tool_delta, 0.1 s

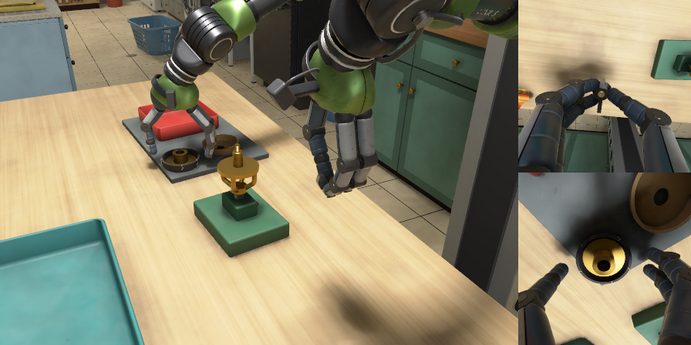R -162 433 882, 0 100 0, 100 0 -2, 98, tips 0 -56 145, 12 59 146, -12 58 146. L 82 280 494, 0 100 0, -44 0 90, 9, tips 0 11 145, 12 -15 147, -12 -15 147. Base. Camera 1292, 0 49 87, 100 1 0

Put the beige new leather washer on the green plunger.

R528531476500500500497t500500500i500496501m500498501 L500500500500500500491t500491496i500508497m500508497 B500500500
